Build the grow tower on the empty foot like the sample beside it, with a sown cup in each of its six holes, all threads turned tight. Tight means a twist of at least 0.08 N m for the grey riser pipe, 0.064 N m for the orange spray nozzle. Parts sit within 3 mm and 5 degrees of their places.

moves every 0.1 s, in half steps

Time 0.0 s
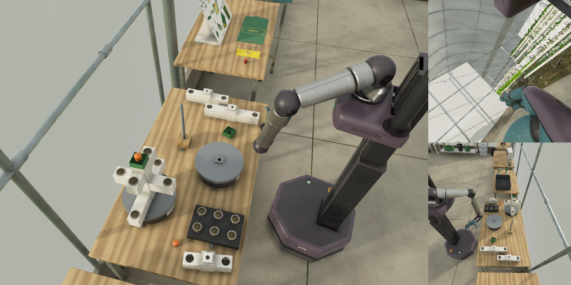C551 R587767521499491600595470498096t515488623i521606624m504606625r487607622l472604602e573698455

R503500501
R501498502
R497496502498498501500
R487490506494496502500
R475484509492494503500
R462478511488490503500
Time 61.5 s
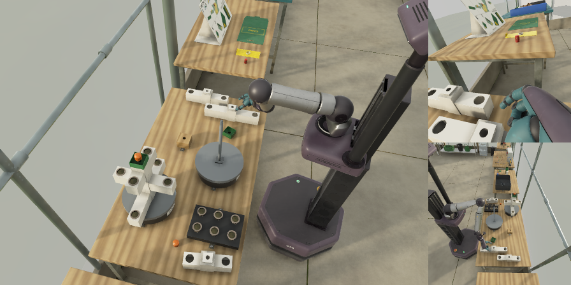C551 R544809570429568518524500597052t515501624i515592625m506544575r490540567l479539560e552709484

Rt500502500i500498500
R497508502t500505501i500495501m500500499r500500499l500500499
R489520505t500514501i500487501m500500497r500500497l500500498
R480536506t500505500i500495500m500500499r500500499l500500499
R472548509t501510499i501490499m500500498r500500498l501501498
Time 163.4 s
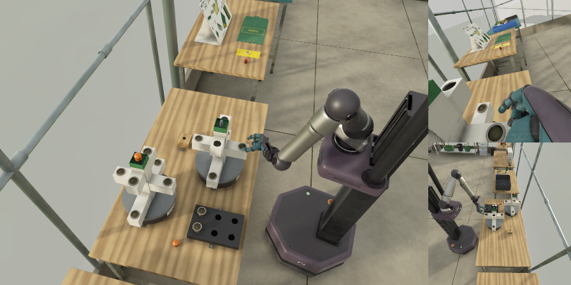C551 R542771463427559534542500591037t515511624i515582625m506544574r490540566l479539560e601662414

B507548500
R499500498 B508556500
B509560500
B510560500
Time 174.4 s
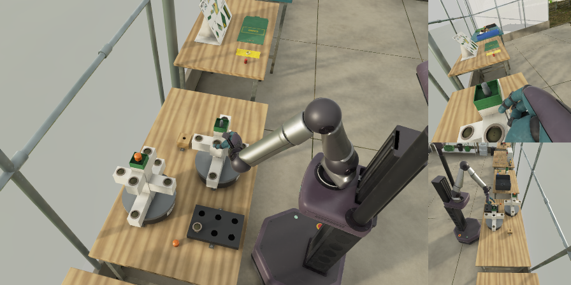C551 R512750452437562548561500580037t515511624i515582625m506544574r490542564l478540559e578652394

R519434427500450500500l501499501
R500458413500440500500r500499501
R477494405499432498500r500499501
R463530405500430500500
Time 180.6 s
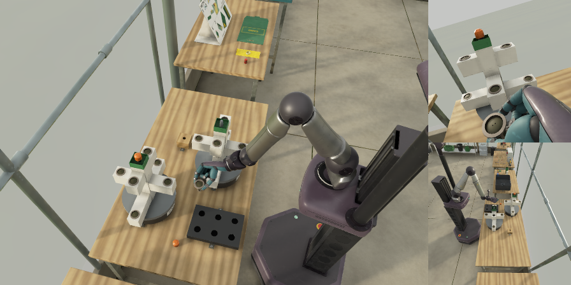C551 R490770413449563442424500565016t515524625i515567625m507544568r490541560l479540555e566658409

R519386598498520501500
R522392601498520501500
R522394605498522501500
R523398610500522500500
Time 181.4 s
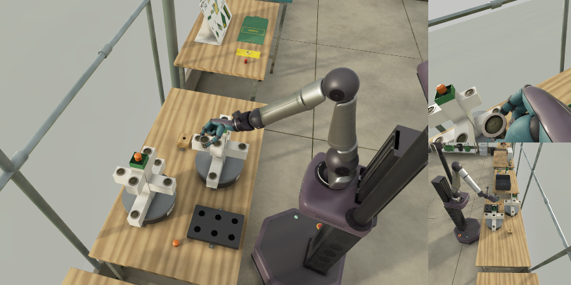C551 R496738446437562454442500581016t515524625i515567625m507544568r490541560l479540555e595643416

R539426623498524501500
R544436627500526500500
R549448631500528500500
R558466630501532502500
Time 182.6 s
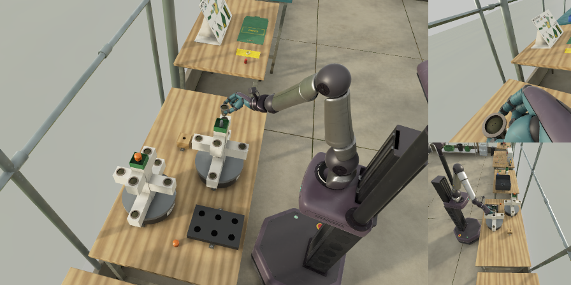C551 R518744493421560489487500599016t515524625i515567625m507544568r490541560l479540555e590646423

R511524505500510500500
hold
hold
hold
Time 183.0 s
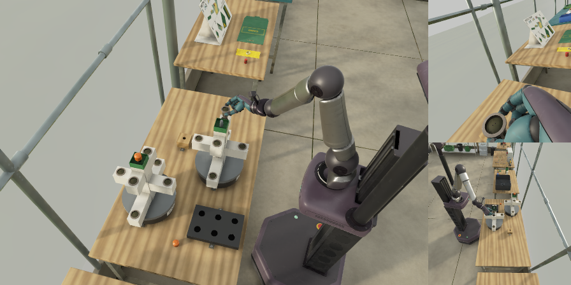C551 R519747493420560493491500600016t515524625i515567625m507544568r490541560l479540555e586647423

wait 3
R502500499
hold
R501500497
Rt501506499r500500501
hold
hold
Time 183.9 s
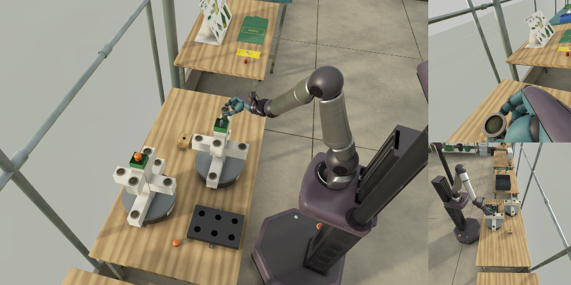C551 R519747493420560493491500600016t515524625i515567625m507544568r490541560l479540555e586647423

hold
R503518501
R503536501
R503550501
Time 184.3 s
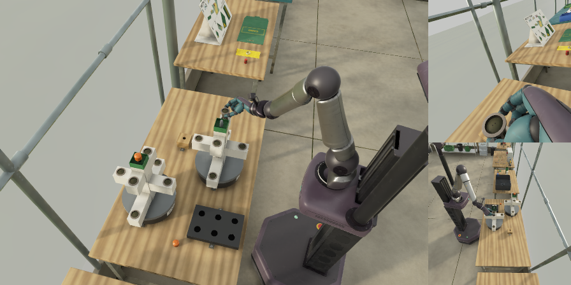C551 R519750493420560493491500600016t515524625i515567625m507544568r490541561l479540555e584648424

R503550501e448532516
R503544501
R504534499
R504522499
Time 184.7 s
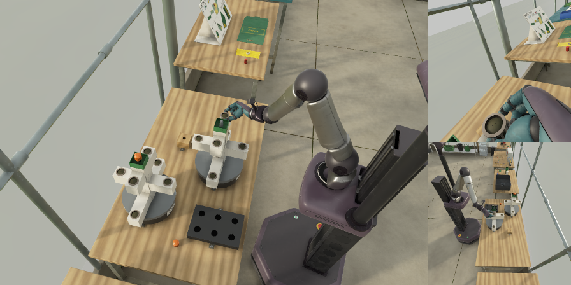C551 R519757493420560493491500600016t515524625i515567625m507544568r490541561l479540555e577652427

hold
hold
hold
R500498500t500504499i500496499
R499498498t500501500i500499500
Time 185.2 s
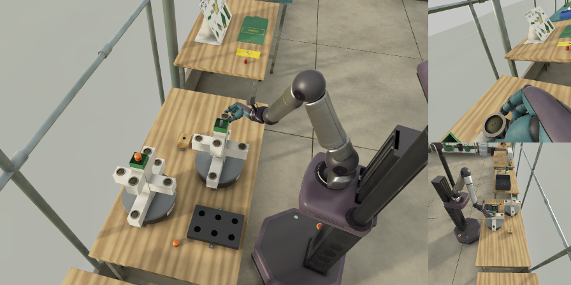C551 R519758493420560493491500600016t516525625i515567625m507544568r490541561l479540555e576653427

Rt500499500i500501500
Rt500497500i500503500
Rt500495500i500505500
Rt500487500i500514500m500500502r500500502l500500502
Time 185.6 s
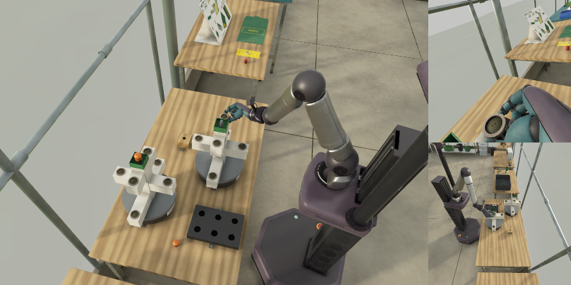C551 R519758493420560493491500600021t516521625i515571626m507544568r490541561l479540555e576653427

Rt500489500i500512500m500500504
Ri500507500m500500505r500500502
Rt500498500r500500502l500500502
hold
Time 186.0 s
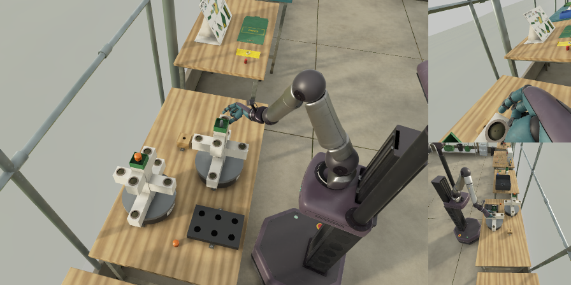C551 R519758493420560493491500600037t515511625i515582626m507544573r490541564l478540557e576653427

R508488502t500506500i500498500r500499503l501499503
R520470501t500510499i501493499m500500499r500499500l501499500
R534442501t499502500i500498500m500500501r500499501l500499501
R547418495t500505499i500494499m500500499r500500499l500500499
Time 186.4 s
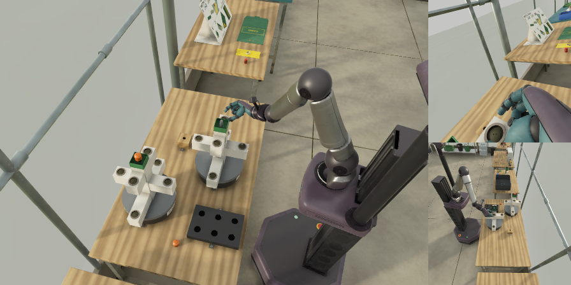C551 R522753493420560493491500600029t515517624i515578625m507544574r490540565l479539559e580651426

R544398480t500497500i500501500m500500501r500500501l500500501
R532386457501498497500
R500390432499498496500
R466410410500496493500
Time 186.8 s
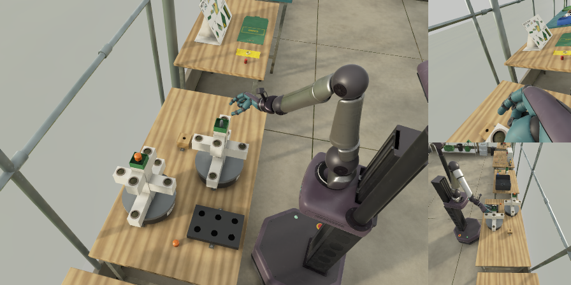C551 R525736487421561493491500600031t515515624i515578625m507544574r490540566l479539559e600641417

R436440394498494489500
R414470386497492488500
R403494384497490488500
R396510384497488488500
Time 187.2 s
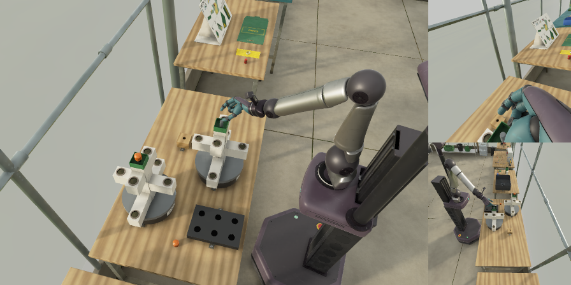C551 R513731470425566489487502599031t515515624i515578625m507544574r490540566l479539560e608639409

R395520385498486487500
R396528387497484485500
R398534387499484484500
R400538389499482484500
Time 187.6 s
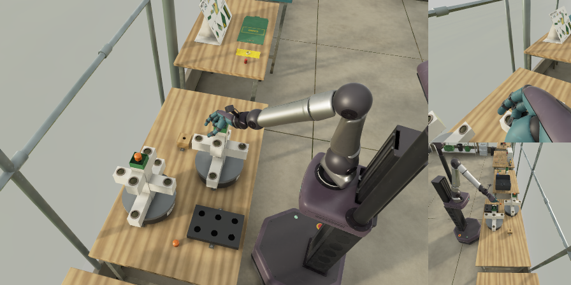C551 R497736453432571483480504598031t515515624i515578625m507544574r490540566l479539560e597643399

R402544390501482483500
R405550390499480481500
R409556390501478480500
R414560389503474479500e431548457
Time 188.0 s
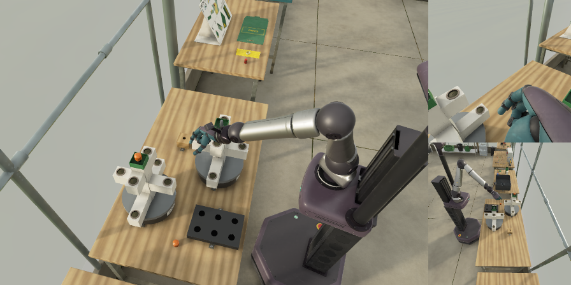C551 R482744435442578477470506595031t515515624i515578625m507544574r490540566l479539560e585650387

R418564389502472477500e433548468
R422568391503470476500e435550474
R429574391505468475500e434554477
R433578389507466474500
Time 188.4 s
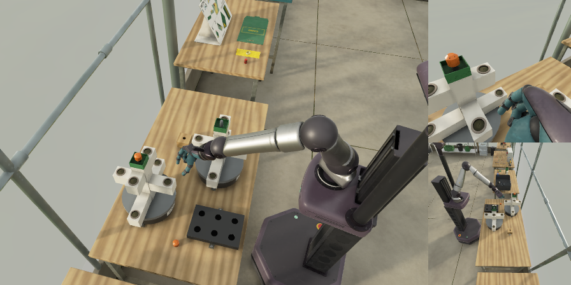C551 R470755418457585470456509589031t515515624i515578625m507544574r490540566l479539560e574657382

R440582389508462473500
R448588390510460472500
R458592394512458471500
R468596399513458472500
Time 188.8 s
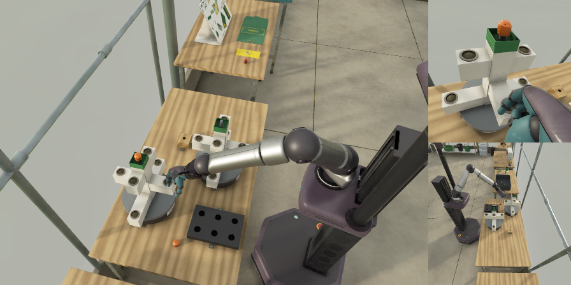C551 R463770400477592468440512579031t515515624i515578625m507544574r490540566l479539560e565667379

R477600405516458473500
R486604411516458473500
R494610415517456474500
R500618421518456476500
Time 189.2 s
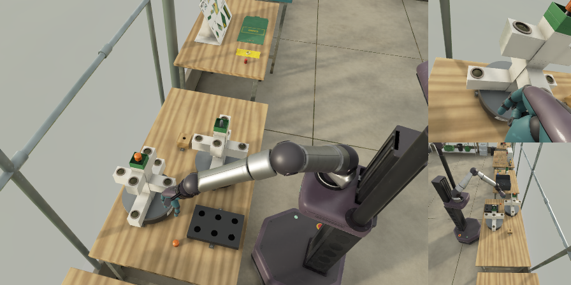C551 R461786387498596474425516565031t515515624i515578625m507544574r490540566l479539560e556678376

R505628429517458479500
R508636437518460481500
R509640446518464483500
R510642457514468486500
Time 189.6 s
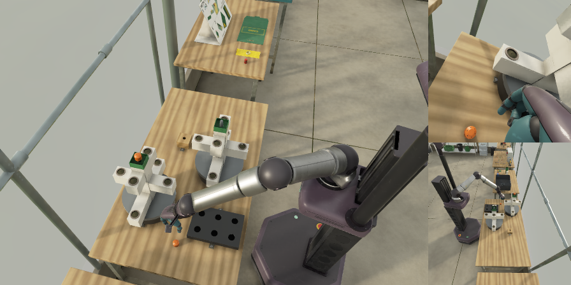C551 R462807377513598485415519549031t515515624i515578625m507544574r490540566l479539560e550693373

R508628468512474489500
R504604481509482492500
R502570489
R502538496
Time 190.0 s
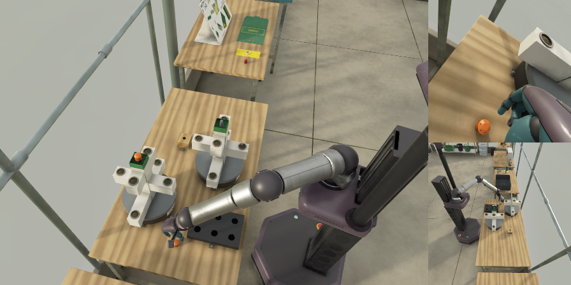C551 R463823374519598491412521542031t515515624i515578625m507544574r490540566l479539560e545707371

R503516498
hold
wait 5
R502496503
hold
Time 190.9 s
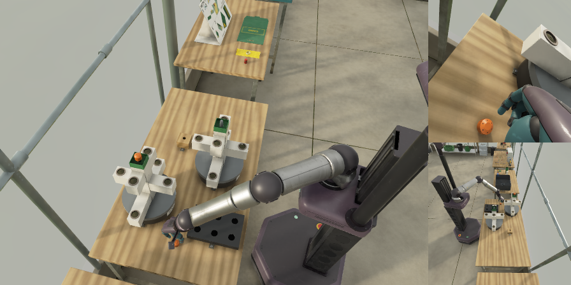C551 R463825374519598491411521542031t515515624i515578625m507544574r490540566l479539560e545709371

hold
hold
hold
R503512501t500503500i500498500
R502528499t500507500i500494500m500500498r500500499l500500499
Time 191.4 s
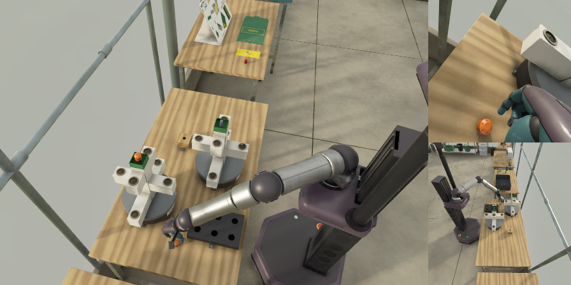C551 R463825374519598491411521541029t515516624i515577625m507544574r490540566l479539559e545709371

R502546499t500502500i500499500m499500500r500500501l501500500
R502556499501498502500t500506499i500495499m500500499r500500499l500500499
R503554501t500502500i500498500m500500501r500500501l500500501
R503546501t500506499i500494499m500500499r500500499l500500499
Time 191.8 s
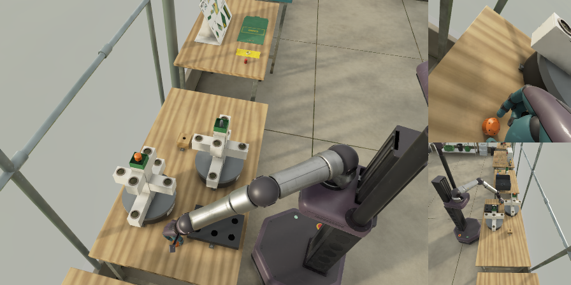C551 R463833374519598492411521541021t515522624i515572625m506544573r490540566l479539559e544716371

R501528502t500501500i500500501m500500501r500500501l500500501
Rt500497501i500502501
Rt500496501
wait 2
R501500502t500507500i500494500
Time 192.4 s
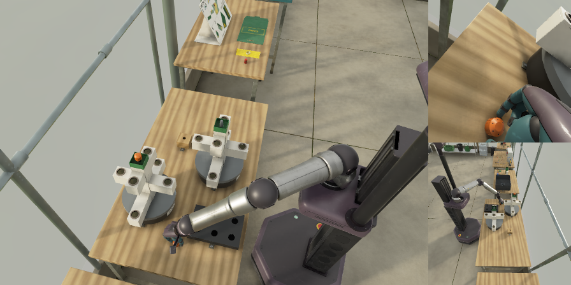C551 R463836374518598492411520541024t515520625i516573626m506544574r490540566l478539560e544719371

R500502500t500507500
Rt500506500i500494500
Rt500505500i500494500
Rt500502499i500498499
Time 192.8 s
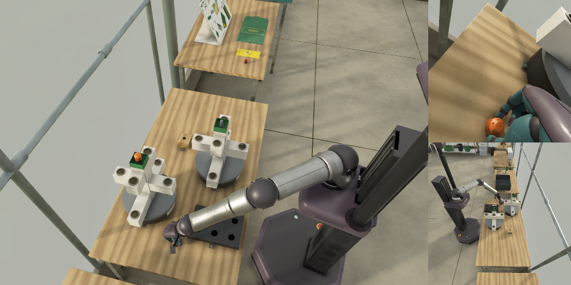C551 R462836374518598492411520541014t515526625i515567626m506544574r490540566l478539560e544720371

Rt500506498i500494498m500500499r500500499l501500499
Rt500509497i501491497m500500497r500500497l501500497
hold
Rt501507499i501493499m500500497r500500497l501500497
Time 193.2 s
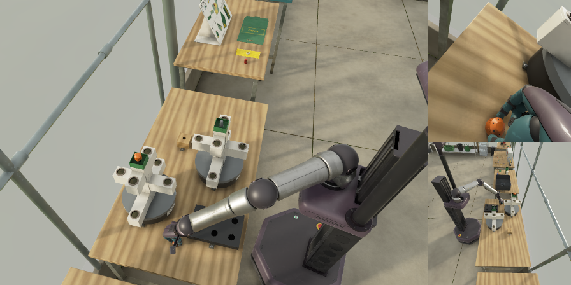C551 R462837374518598492411520541013t515527624i515566625m506544571r490540563l479539557e544720371

Rt501504499i501496499m500500497r500500497l500500497
R503494501m500500497
R502476503t500504499i500496499m500500497r499501498l500501499
R504448507m500500499
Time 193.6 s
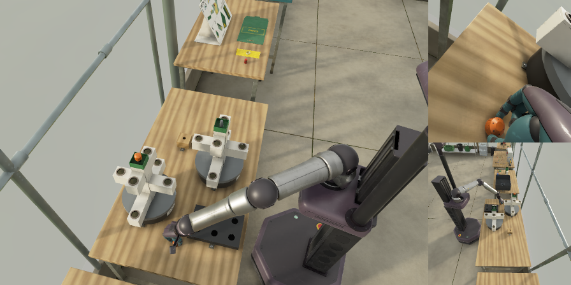C551 R462835374519598492411520541014t515527624i515567625m507544568r490541560l479540555e544719371

R507410514500498500500
R510382522500494500500
R513362530500490500500
R514352536499486498500
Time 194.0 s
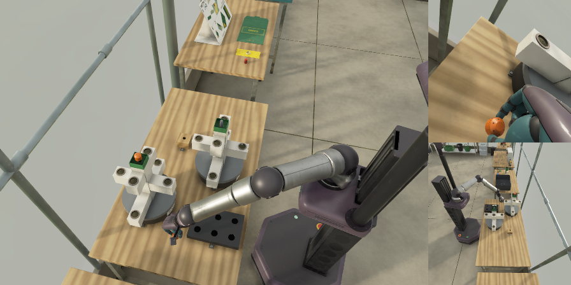C551 R463818377518598492410520538014t515527624i515567625m507544568r490541560l479540555e545705372

R517350539499480498500
R518350541499476498500
R518352545500472500500
R522354550500470500500
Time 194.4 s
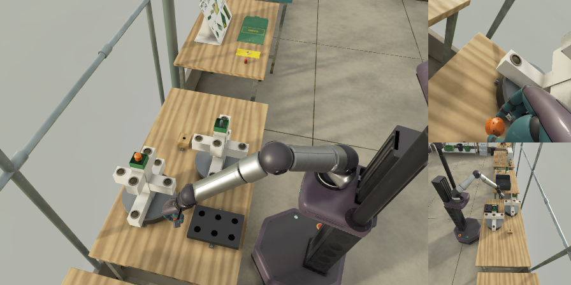C551 R466796384520598494406520527014t515527624i515567625m507544568r490541560l479540555e550685381

R523356557500466500500
R528358563500462500500
R531362568502458499500
R536368575500454500500
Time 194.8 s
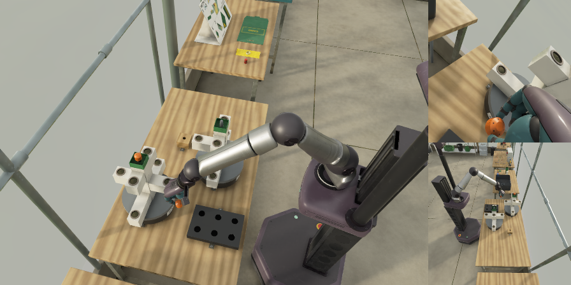C551 R470774393520598499402520507014t515527624i515567625m507544568r490541560l479540555e558668396

R539374580500452500500
R542382585500450500500
R546390590500448500500
R548402590499446498500
